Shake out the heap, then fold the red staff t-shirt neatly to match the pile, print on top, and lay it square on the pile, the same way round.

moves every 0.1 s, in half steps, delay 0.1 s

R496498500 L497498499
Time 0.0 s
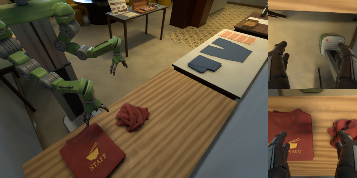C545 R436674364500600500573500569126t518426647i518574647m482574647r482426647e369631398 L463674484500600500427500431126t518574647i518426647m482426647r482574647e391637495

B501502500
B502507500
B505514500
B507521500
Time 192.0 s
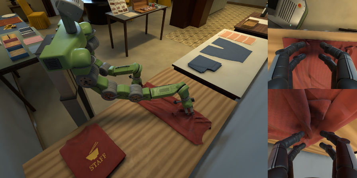C545 R603708396545589492517500599039t519473647i518527647m482527647r482473647e498659398 L502715458500600500571500570036t518526647i518474647m482474647r482526647e431673484

R482442513498494501500t500497500i500503500m500503500r500497500 L511458507500502500500t500504500i500496500m500496500r500504500
R482456516497486502500 L511462510502504499500
R482468516493478504500 L512468512502506499500
R481472514491470505500 L513470513501508497500
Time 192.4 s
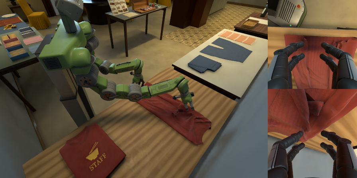C545 R599697399545589494510502600045t519470647i518530647m482530647r482470647e496659399 L504706460500600501573499568044t518530647i518471647m482471647r482530647e434667483

R481474514491466505500 L511472514501510497500
R479474515491466505500 L512472516501510497500
R479474515490466506500 L513472518501510497500
R478476518490466506500 L513472518501510497500
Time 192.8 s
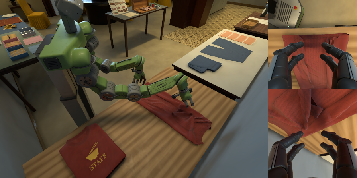C545 R595691402543590499484509598045t519469647i518530647m482531647r482470647e495658399 L508700463502600501578498563045t518530647i518470647m482470647r482530647e436664483

R477478519491468505500 L516474518503510498500
R477480519491468505500 L516472518502510496500
R477478519491466505500 L515474521501510497500
R475480520493466507500 L518474522501510497500
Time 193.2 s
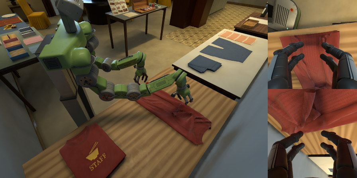C545 R591687406539592502460515590045t519469647i518530647m482531647r482470647e494657399 L512694467504600502582495557045t518530647i518470647m482470647r482530647e439661484

R473480521490466506500 L519476523502510499500
R471482522490466506500 L519474523501510497500
R472482524491466505500 L518476526502510496500
R472482524491466505500 L519476528502510496500
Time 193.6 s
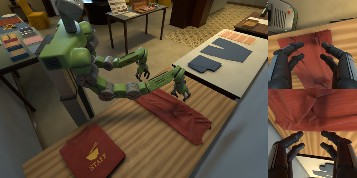C545 R585683411534594505437519575045t519469647i518530647m482531647r482470647e493656401 L516689472506600502586494550045t518530647i518470647m482470647r482530647e443658484

R470484523491468505500 L521478527501510497500
R468486524491468505500 L521478530501510497500
R469486526490466506500 L522480531501510497500
R467486527490466506500 L523480530501510497500
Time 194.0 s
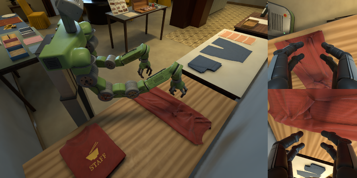C545 R579680416530595507420521555045t519469647i518530647m482531647r482470647e491655402 L521684479508600503590492543045t518530647i518470647m482470647r482530647e447655486

R467488527493466507500 L524480532502510496500
R466488528493466507500e500494504 L524480535502510496500e521486511
R464490529491466505500 L524484535502510496500e522484512
R464492529490466506500e496500509 L525484536501510497500e522484512
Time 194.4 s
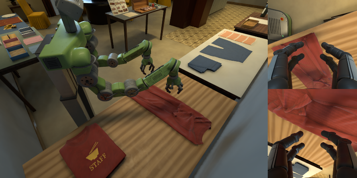C545 R571678422524597507407520531045t519469647i518531647m482531647r482470647e490654405 L527681486509600503593490536045t518530647i518470647m482470647r482530647e451653488

R463492532490466506500e502500511 L526484538501510497500e523486514
R463492532491468505500e502502511 L527486540502510496500e523488514
R462494533491468505500e499504510 L528488542502510496500e524488516
R459494532490466506500 L526488543502510496500
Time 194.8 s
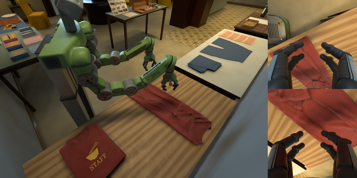C545 R563677428518598506402518505045t519469647i518531647m482531647r482470647e488655409 L533678495511599503595488528045t518530647i518470647m482470647r482530647e456649491

R457494533490466506500 L527490544502510496500
R459498532491468505500 L525492541501510497500
R475498520495482503500 L514494527
R490498506
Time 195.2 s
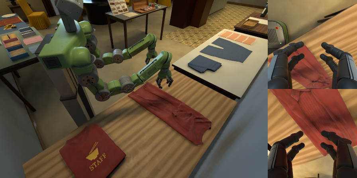C545 R555676435514599503403514480045t519469647i518531647m482531647r482470647e483652412 L539676504513599503597487521045t518530647i518470647m482470647r482530647e461647496

hold
hold
hold
L497498499
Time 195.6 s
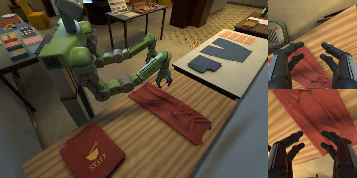C545 R555676435514599503403514480045t519469647i518531647m482531647r482470647e482651412 L540676504513599503597487521045t518530647i518470647m482470647r482530647e462647496

R497500499 L497498499
R496500498500498500500 L498498497
hold
Re491474496 Le493486500
Le493486500
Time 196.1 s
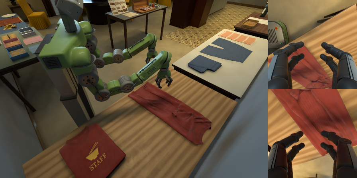C545 R554676435513599503403514479045t519469647i518531647m482531647r482470647e482651412 L540676504513599503597487521045t518530647i518470647m482470647r482530647e462647496

hold
B501501498
B505504491
B511509482
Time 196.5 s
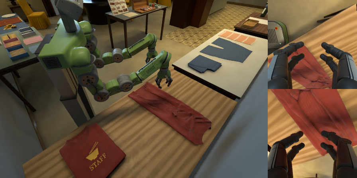C545 R554676435513599503403514479045t519469647i518531647m482531647r482470647e480648412 L540676503513599503597486521045t518530647i518470647m482470647r482530647e461646496

B517514472
L503502505500500500500 B523519463
L500502504 B529523455
B533526447
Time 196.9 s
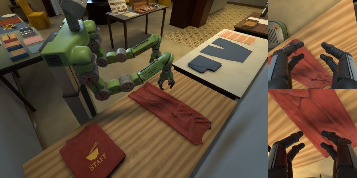C545 R559676429514599502402514487045t519469647i518531647m482531647r482470647e484648412 L550676499514599502598486513045t518530647i518470647m482470647r482530647e472646498

B537529440
B541531434
B545533430
B547535426
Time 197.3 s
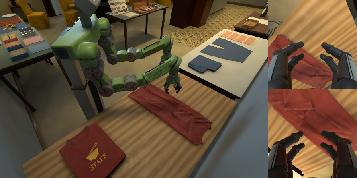C545 R569676416514599499401514505045t519469647i518531647m482531647r482470647e491648413 L572676486514599499599486495045t518530647i518470647m482470647r482530647e495646499

B549537422
B550537421
B551537421
B550537421
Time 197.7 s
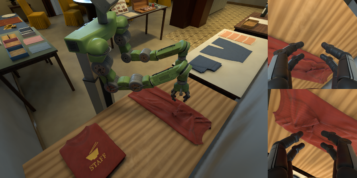C545 R578676397513599496405514528045t519469647i518531647m482531647r482470647e501648411 L597676464513599496595486472045t518530647i518470647m482470647r482530647e525646494

B549536422
B547535425
B544533430
B541531435
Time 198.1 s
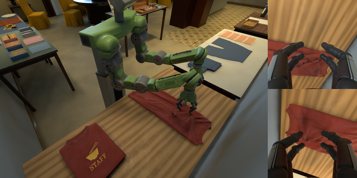C545 R581676375512599493414514550045t519469647i518531647m482531647r482470647e510648408 L617676436512599493586486450045t518530647i518470647m482470647r482530647e553646483

B537529441
R496498500 B532525448
B527521456
B522517465
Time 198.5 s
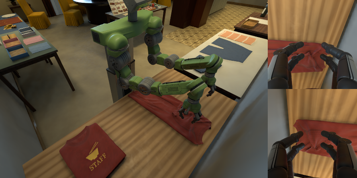C545 R581676358510599491425514565045t519469647i518531647m482531647r482470647e517648403 L627676412510599491575486435045t518530647i518470647m482470647r482530647e572646469

B516514474
B510509483
B504504492
hold
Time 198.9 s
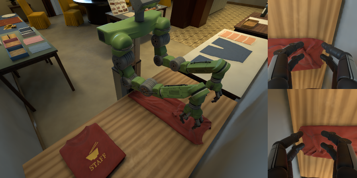C545 R580676351509599490431514571045t519469647i518531647m482531647r482470647e519648401 L630677400510599491569487429045t518530647i518470647m482470647r482530647e580646462

hold
hold
hold
hold
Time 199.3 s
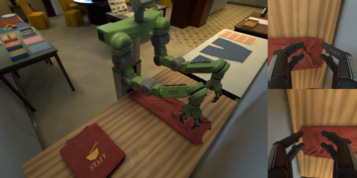C545 R579676351510599490431514571045t519469647i518531647m482531647r482470647e519648401 L629676400510599490569486429045t518530647i518470647m482470647r482530647e581646462

hold
hold
hold
hold
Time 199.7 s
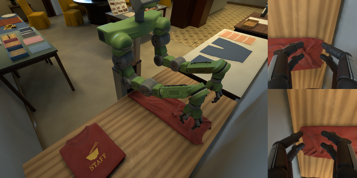C545 R579676350509599490431514571045t519469647i518531647m482531647r482470647e520648401 L629676399510599490569486429045t518530647i518470647m482470647r482530647e581646462

R521526492504500502500e519500488 L504526476502500503500e502502496
R545556482505500504500t500501500i500499500m500499500r500501500 L512554450505500504500t500499500
R555566478505500504500 L516564441508500505500
R551562480505500504500 L514562442506500506500
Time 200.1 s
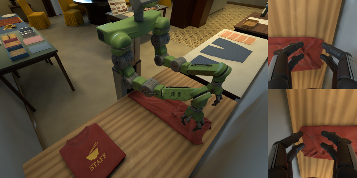C545 R583682349507599492431511571045t519470647i518530647m482531647r482470647e523649398 L630682394508599492569489429044t518530647i518470647m482470647r482530647e583646458

R543556483505500504500 L510558452503500505500
R537552487505500504500 L506552461502502503500
R531548490505502504500 L505548466505502504500
R525546492504502502500 L507546472505500504500
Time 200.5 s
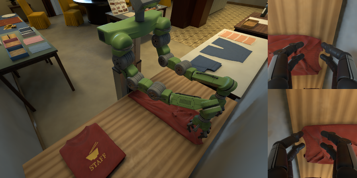C545 R593694345503600497430505572044t519470647i518530647m482530647r482470647e532649393 L633694384503600497570495428044t518530647i518470647m482470647r482530647e588645448

R518544491504500502500 L505544481502500503500
R512540493 L503542489501500502500
R507536496 L503538493
R504536500e503502498 L502534496e506520491
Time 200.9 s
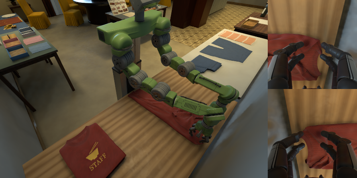C545 R599706342500600501431499572044t519470647i518530647m482530647r482470647e537647390 L635706378500600501569501428044t518530647i518470647m482470647r482530647e591644442

R504532500 L501532497
R503530498 L499532498
R502528499 L501528497
R500528500 L500528500
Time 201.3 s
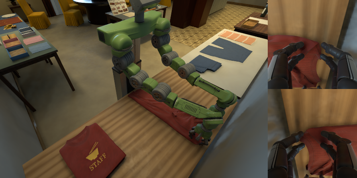C545 R600713342500600500431500572044t519470647i518530647m482530647r482470647e538647389 L636713377500600500569500428044t518530647i518470647m482470647r482530647e592647441

R500524500 L500522500
R498520501 L498520504
R498510504 L498510504
R496502505
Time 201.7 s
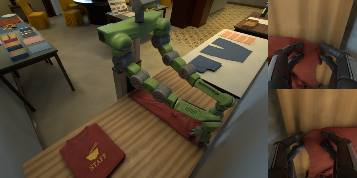C545 R601719341500600500431500572044t519470647i518530647m482530647r482470647e539648388 L636719376500600500569500428044t518529647i518470647m482470647r482530647e593647440

Ri500500499
hold
Ri500501500m500501500
hold
Rt500503500i500499501m500498500r500503500 Lt500497500i500503500m500502500r500497500
Rt500504499i500497500m500496500r500505499 L498502504t500495499i500506499m500505499r500494499
